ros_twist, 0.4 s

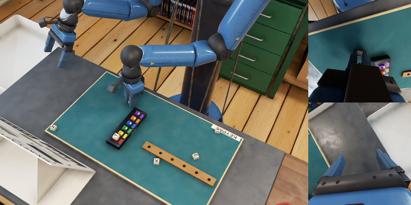R 434 -406 95, 43 -18 -89, -34 -94 3, 94. L 405 -78 21, 0 0 -100, 41 91 0, 17. Base. Camera 1120 386 1015, -58 -30 -76, -52 85 6

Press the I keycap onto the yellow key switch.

right_twist: {linear: {x: 0.000, y: 0.000, z: 0.000}, angular: {x: 0.00, y: 0.00, z: 0.00}}
right_gripper: {position: 0.094}
left_twist: {linear: {x: 0.000, y: 0.002, z: 0.074}, angular: {x: -0.07, y: -0.05, z: 0.03}}
left_gripper: {position: 0.000}
cmd_vel: {linear: {x: 0.000, y: 0.000}, angular: {z: 0.000}}
